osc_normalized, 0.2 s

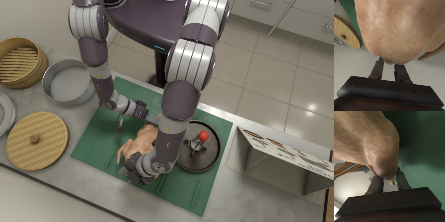R 357 164 70, -19 77 -61, -10 -63 -77, 35. L 596 179 147, 43 -44 -79, 27 90 -35, 32. Base. Camera 556 299 891, -30 -13 -94, -47 88 2

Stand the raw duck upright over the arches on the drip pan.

[-0.007, 0.001, -0.005, -0.022, -0.079, -0.009, 0.44, -0.029, 0.002, 0.057, -0.027, -0.069, -0.005, 0.53, 0.000, 0.000, 0.000]
